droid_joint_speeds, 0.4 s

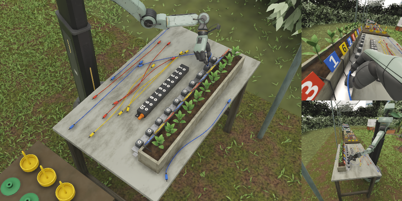R joints 36 38 59 -46 -96 129, 511 -536 879, 17 -47 -87, -94 -33 0, 3, tips 19 40 149, 21 73 150, 8 52 87, -14 49 76. Torso joints 642. Base. Camera -614 -1542 2270, 36 52 -77, 83 -56 0

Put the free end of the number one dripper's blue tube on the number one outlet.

[-0.10, -0.13, 0.40, -0.04, -0.24, -0.14, 0.96, 0.000, 0.003, -0.001, 0.001, -0.002, -0.001, 0.000, -0.001, 0.002, 0.000, 0.000, 0.003, 0.000, 0.000, 0.000, 0.000]
